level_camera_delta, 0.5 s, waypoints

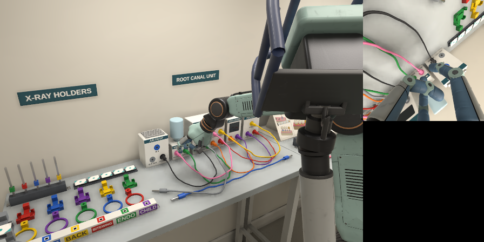R 9 443 835, -49 80 34, -66 -60 44, 31, tips 0 28 103, 18 11 146, -19 11 146. Base. Camera 553, -1 36 93, 100 2 0

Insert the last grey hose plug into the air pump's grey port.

R427557382499451499499t500500500i500500500m500500500
